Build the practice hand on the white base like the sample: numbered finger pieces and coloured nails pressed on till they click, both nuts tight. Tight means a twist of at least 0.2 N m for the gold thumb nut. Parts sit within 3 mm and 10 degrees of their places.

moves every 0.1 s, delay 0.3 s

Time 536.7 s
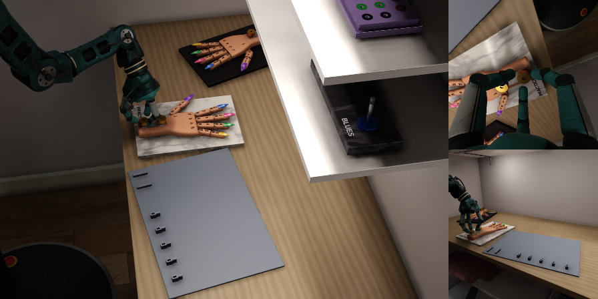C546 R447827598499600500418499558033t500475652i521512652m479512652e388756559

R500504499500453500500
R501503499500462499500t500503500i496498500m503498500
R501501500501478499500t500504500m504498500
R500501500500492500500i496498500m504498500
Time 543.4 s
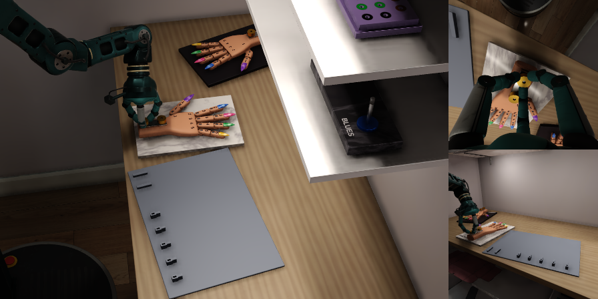C546 R447829597500600499494501600020t500485652i516509652m482511653e402749571

Rt500493500i504502499m496503500
Rt500492501i504502500m497502501
Ri504502500
Rt500498500i502501500
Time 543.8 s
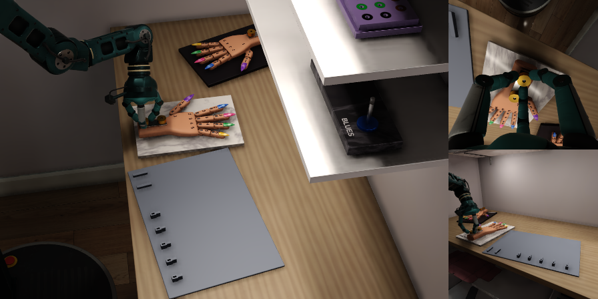C546 R447829597500600500495500600026t500481651i519511652m480511652e402748572

Ri500500501
hold
hold
R500494500t500500501
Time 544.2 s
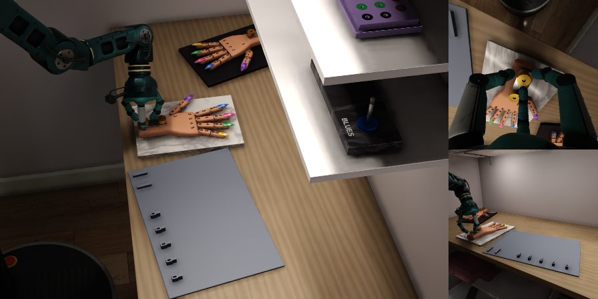C546 R447829597500600500495500600035t500475652i522513653m477513653e402748572

R500488500
R500486500
R500487498
R500490489
R500493479
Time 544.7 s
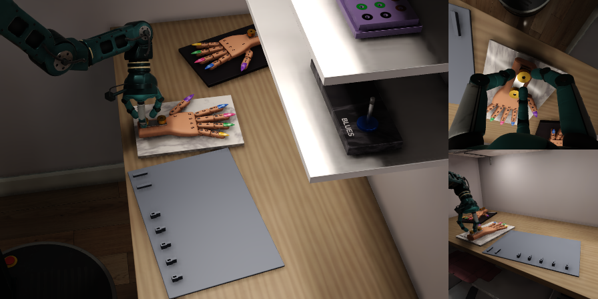C546 R448825598500600500495500600035t500475653i522513653m477513653e401749570

R501496471
R502498470
R501500481
hold
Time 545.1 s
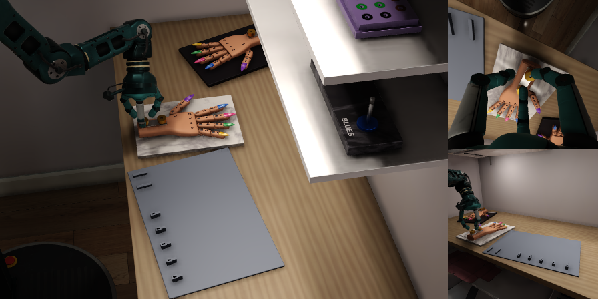C546 R448821591500600500495500600034t500475653i522513653m477513653e399751566

R500500500
hold
Rt500499500i501500500
Rt500491502i508504502m493504502
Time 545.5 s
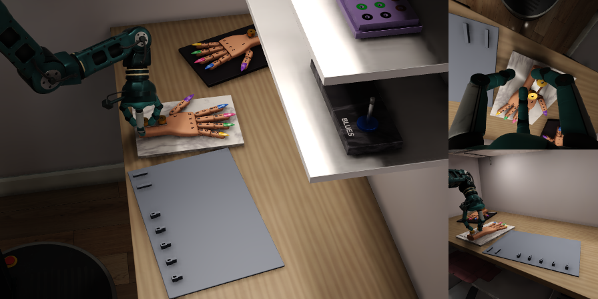C546 R448821585500600500495500600034t500475653i522513653m477513653e396754561

Rt500472505i524514505m477513505
Rt500454502i540523502m460523502
Rt500454498i543525498m457525498
Rt500467495i530518495m470518495
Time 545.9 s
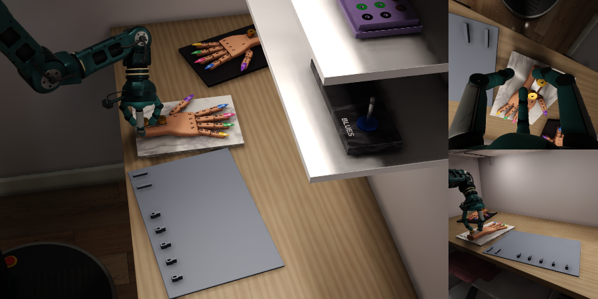C546 R448821585500600500495500600053t500465656i530517655m470517655e396754561

hold
hold
hold
hold
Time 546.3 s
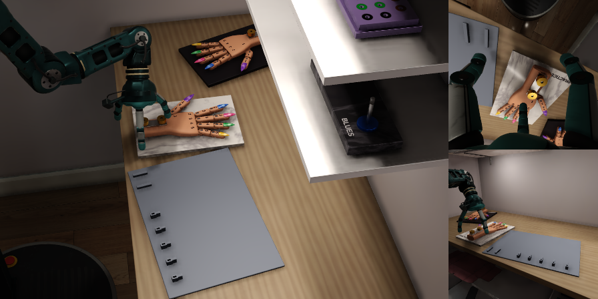C546 R448821585500600500495500600148t500417653i571541654m429541654e396754561

R500489499502500496500t500506500i498499500m502499500
R500477497504498494500t500513500i493496500m507496500
R500471489501489498500i491495500m509495500
R501473480497480502500t500509499i491495499m509495499
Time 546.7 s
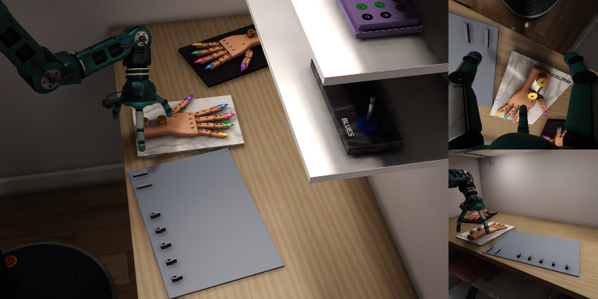C546 R448821585500600501495499600148t500416653i572542653m428542653e396754561

R502483473497474504500t500505499i492495499m508495499
R502493469498469503500t500505500i491495500m509495500
R502498466498467501500t500505500i490494500m510494500
R501500466499466500500t500506500i490494500m510494500
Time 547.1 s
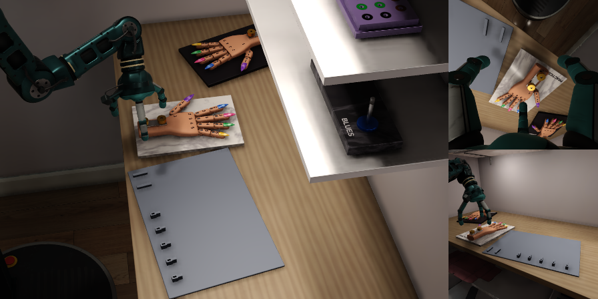C546 R448809577501600501469499595123t500431652i561535653m439535653e389757554

R501500466500466500500t500507500i490494500m510494500
R501500466500467499500t500508500i490494500m510494500
R502500466499467499500t500508500i490494500m510494500
R502500469499469499500t500508500i490494496m510494496
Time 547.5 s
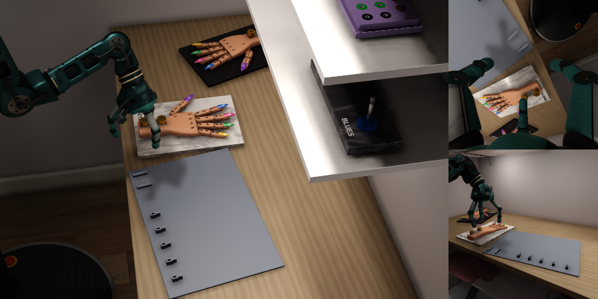C546 R449808562499600501426499568101t500438652i549528653m451528653e378760545

R501501475500475500500t500508500i490494491m510494491
R501501482500481500500t500508500i490494487m510494487
R501500490499490499500t500511496i489494487m511494487
R500499497499497499500t500512492i490494492m510494492
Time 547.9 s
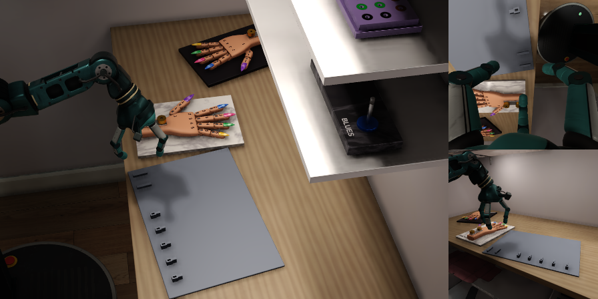C546 R449808550500600500406500533078t500446652i538522651m462522651e370760541

Rt500511489i490495496m509495496
Rt500512488i495497499m505497499
R500501500t500511492i496497500m505497500
Rt500509495
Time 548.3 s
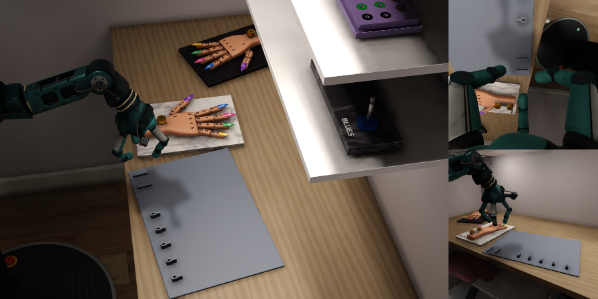C546 R449808547500600500402500520049t500460647i525515637m475515637e367760541

R500504500t500506498m502499500e501504500
R500510500t500505500e501511500
R500517500t500499501e500518500
R500523500t500503500e500521500
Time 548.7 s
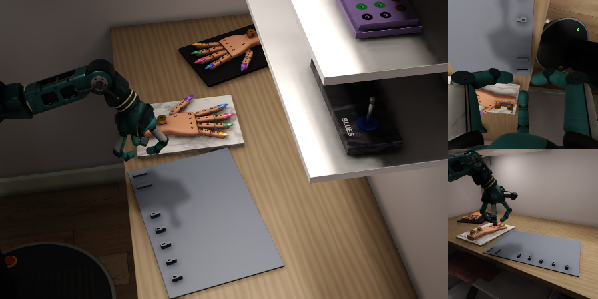C546 R449809547500600500402500521032t500474636i520511637m481511637e367761540

R500528500e499521500
R500525500e500520500
R500521500e500520500
R500519500e500520500
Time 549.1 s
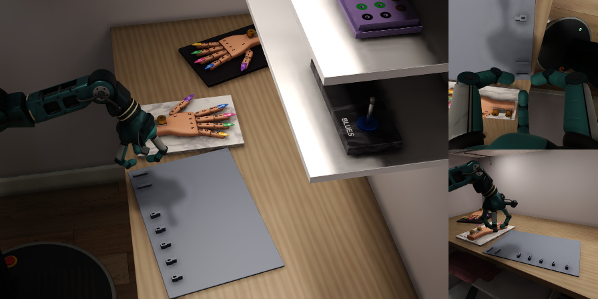C546 R449819547500600500402500521029t500477637i520511637m481511637e367769540

R500518500e500520500
R500519500e500520500
R500520500e500520500
R500520500e500520500
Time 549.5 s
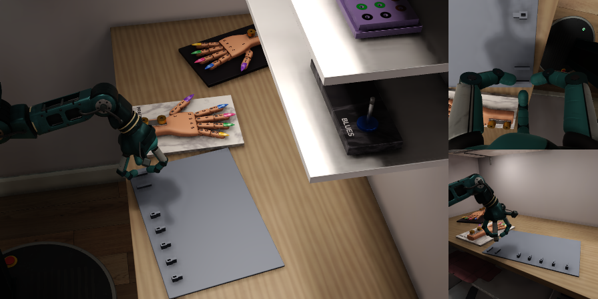C546 R449828547500600499402500521029t500478636i520511637m481511637e367778540

R500517500e501520500
R500512500e501520500
R500505500
hold
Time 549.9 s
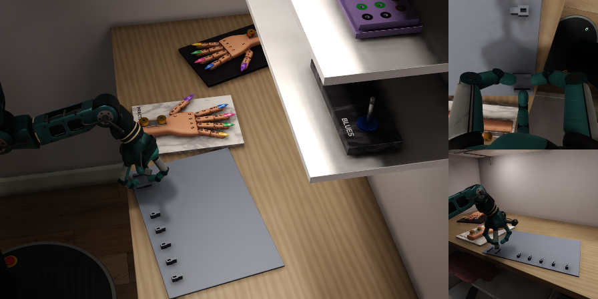C546 R449835547500600499402500521029t500478636i520511637m481511637e367784540

hold
hold
hold
R501508499
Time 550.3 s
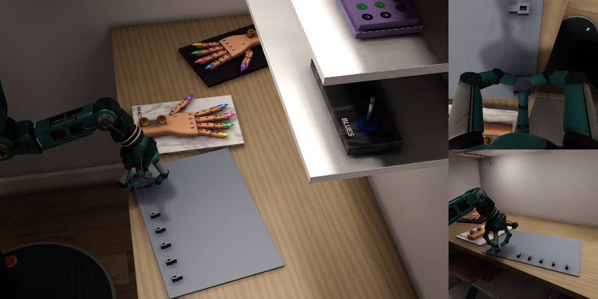C546 R449837547500600499402500521029t500478636i520511637m481511637e367789540

R502514498501500501500
R501514499
R500511500
R500509500
R500506500
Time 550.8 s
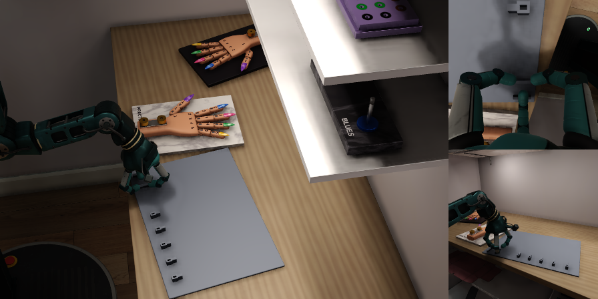C546 R450840546500600500402500521029t500478636i520511637m481511637e368789541

R500504500
hold
R500504499
Rt500504500i495497500m503498501
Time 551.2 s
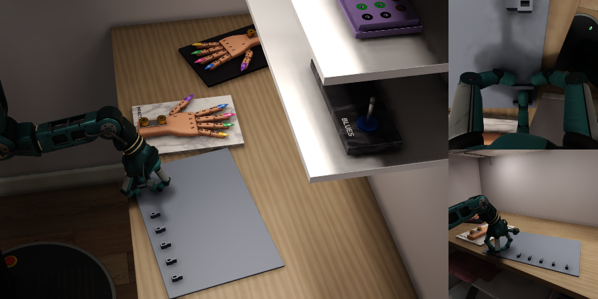C546 R450844546500600501402499521028t500478636i520511637m481511636e368789541

hold
R499503500t500504500m503498501
Rt500504500i496498500m499500500
Ri496498500
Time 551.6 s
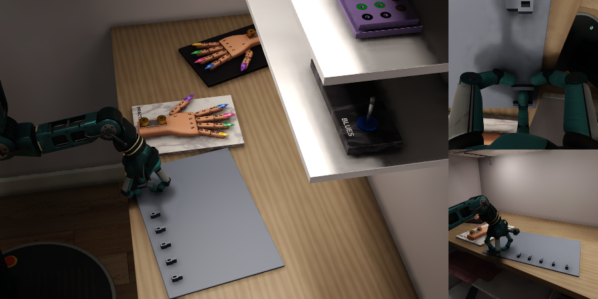C546 R450844546500600501402499520026t500479636i519511637m482510636e368789541

Rt500504500i496498500
Rt500504500i496498500
Ri496498500
Rt500504500i496498500
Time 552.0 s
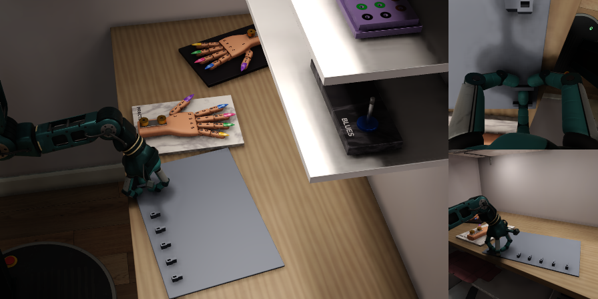C546 R450844546500600501402500521018t500484636i514508636m484509636e368789541

Rt500504501i496498501
Ri496498501
Rt500504501i496498501
Rt500504500i496497500
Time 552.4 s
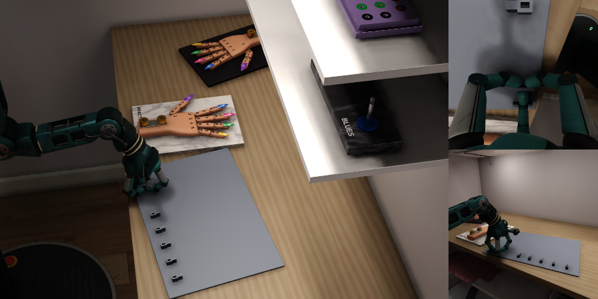C546 R450844546500600501402500521013t500488636i510506636m483510636e368789541

Rt500505500i496498500
Rt500508493i489494490m511493492
Rt500515485i479488477m522487481
Rt500521478i473485466m528484471
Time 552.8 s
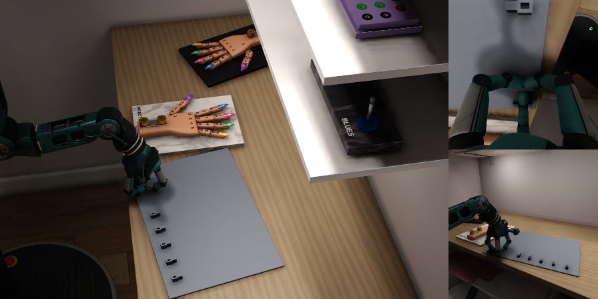C546 R450844546500600500402500521008t500492637i507504637m483510636e368789541

Rt500520480i474485468m527485474
Rt500521480i473485468m528484473
hold
hold
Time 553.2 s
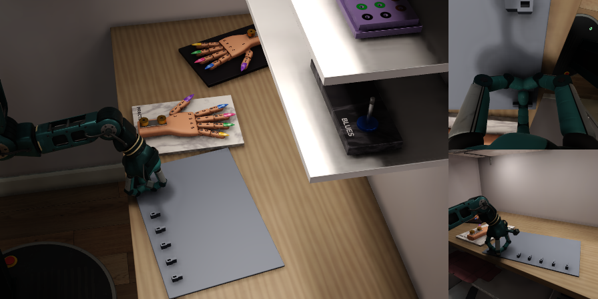C546 R450844546500600500402500521004t500494635i506503635m485509634e368789541

hold
R507502501
R515502502
R523502503500501499500
R528502503
R530502503499501499500
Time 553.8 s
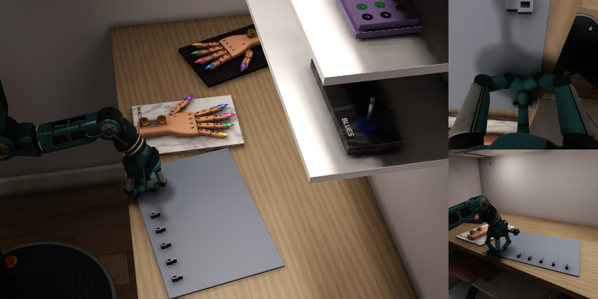C546 R451844546499600501402499521004t500494635i506503635m484509635e370789541

R527502503499501500500
R526502503500501500500
R527502503500501499500
R527502503
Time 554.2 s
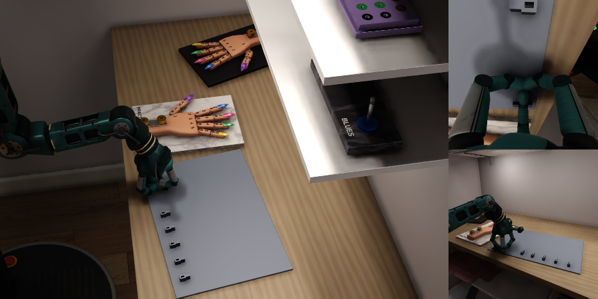C546 R460844547499600500403499522004t500494635i505503635m484509635e380789542

R527502503499500500500
R527502503499501500500
R526502503
R526502503500500499500
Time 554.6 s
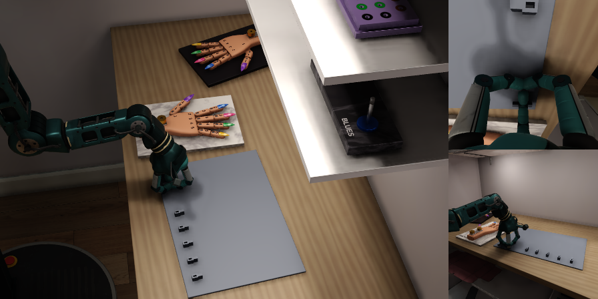C546 R470844548499600501403499524004t500494635i505503635m484509635e390787544

R527502503500500499500
R527502503
R529502503499500499500
R530502503500501499500m528484471
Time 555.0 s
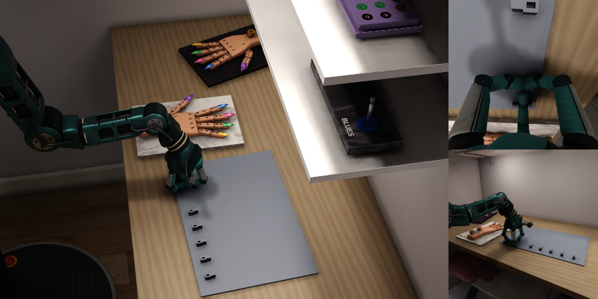C546 R478844549499600501404499526004t500494635i505503635m484509635e397786545

R530502503
R528502502
R526502502499500500500
R526502503499501500500
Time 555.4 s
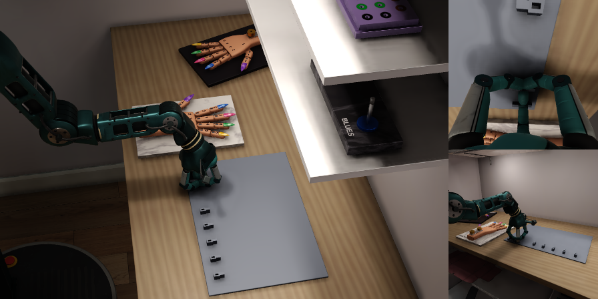C546 R487844550499600501404499528004t500494635i505503635m484509636e406782546

R526502503
R526502503
R526502503499500499500
R525502503
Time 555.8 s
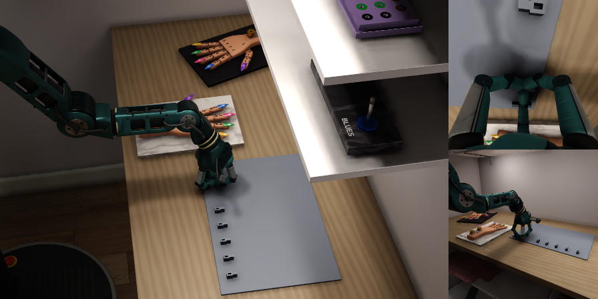C546 R499844551499600501405499530004t500494635i505503635m484509636e420774548

R522502503500500499500
R515502502
Rt500520480i474485468
R505501500t500512487i481489479m523487480
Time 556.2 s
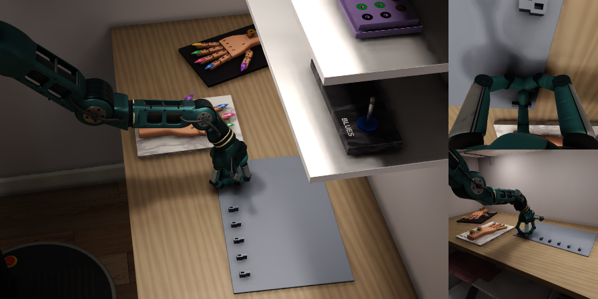C546 R507844552499600500405499531004t500494635i505503635m484509636e429767549

R503500500t500497497i499499494m509495494
Rt500485501i512507500m498501500
Rt500484502i514508502m496502501
Rt500487503i513508503m495503501
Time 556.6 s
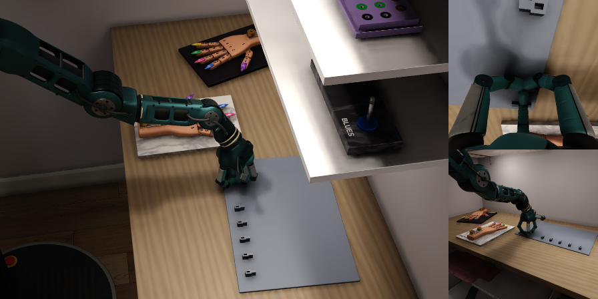C546 R510844552500600501405499532004t500494635i505503635m484509636e433763549

Ri507504502m495503502
Rt500497501
R500500500m497502501
R500494501m497502501
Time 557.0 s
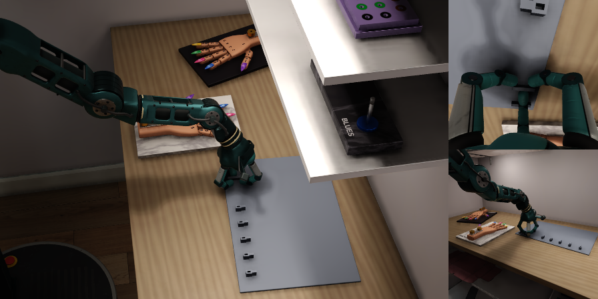C546 R511844552500600501405500531026t500479636i518511636m482510636e432763549

R500488500t500499500
R500485500t500500499m501500500
R500485500t500498500i503502500m499501500
R500481500t500492500i508504500m494503500
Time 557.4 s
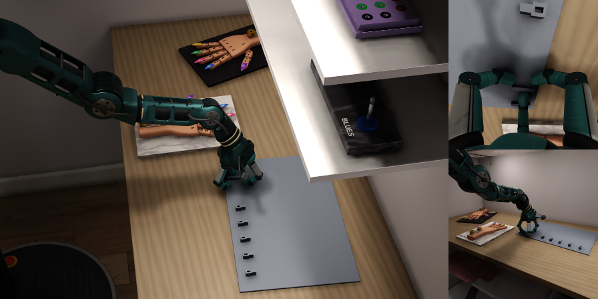C546 R511842552500600501405500531031t500477637i520511636m479512637e431765549

R499475499t500489504i512507506m489506506
R497464496500501500500t500486511i515508514m486508513
R493456492500502500500t500484515i515509515m484509515
R486456484500504501500t500487511i511506510
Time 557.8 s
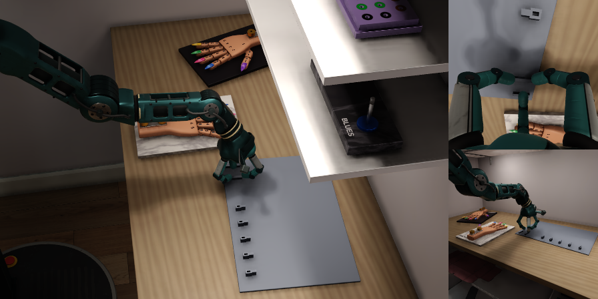C546 R511836552500600501405500531036t500474637i522513636m477513637e429766549

R480460477500506501500t500493505
R472474468499508501500m499501501
R467488462499510501500
R466496460500510501500t500498500
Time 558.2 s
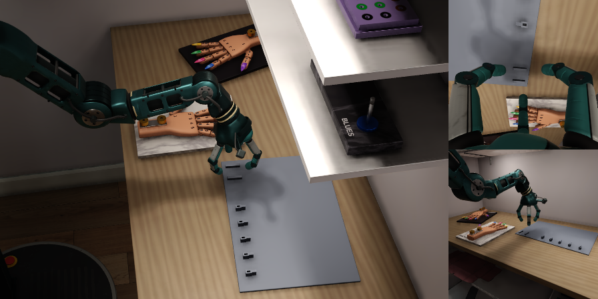C546 R506816547500600501406500535078t500454652i541524652m459524652e424771546

R468499462500510501500
R474501470499508501500
R481501478499506501500
R490501489
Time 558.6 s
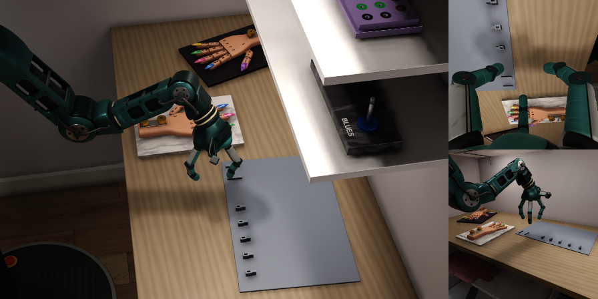C546 R492811532500600500412500548080t500452652i542524653m458524653e414778540

R497501497500501500500
hold
R501500500
hold
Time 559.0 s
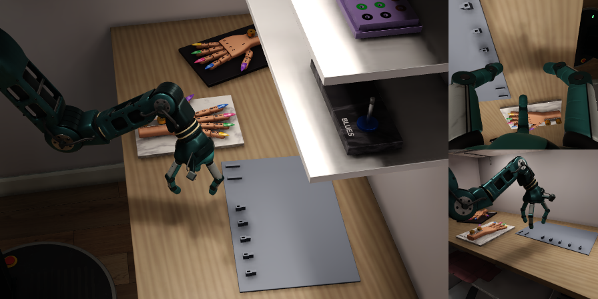C546 R485811524500600500416500554081t500452653i542524653m458524653e410780538

hold
hold
hold
hold
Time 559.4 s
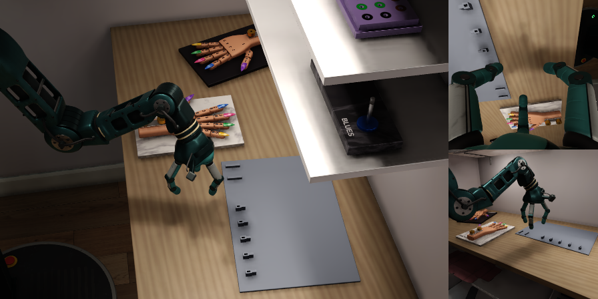C546 R485811524500600500416500554081t500452653i542524653m458524653e410780538

hold
hold
hold
hold
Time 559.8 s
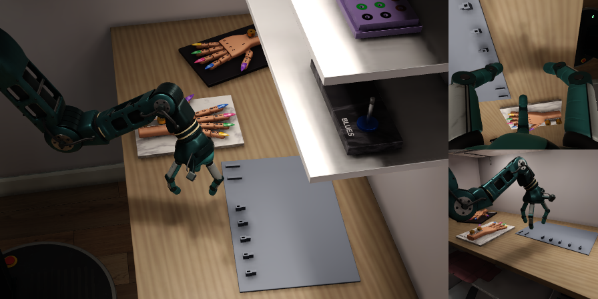C546 R485811524500600500416500554081t500452653i542524653m458524653e410780538

hold
hold
hold
hold
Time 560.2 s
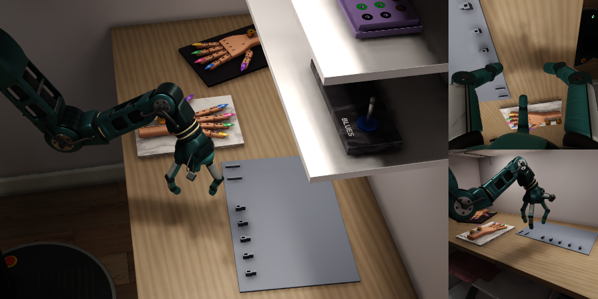C546 R485811524500600500416500554081t500452653i542524653m458524653e410780538

done
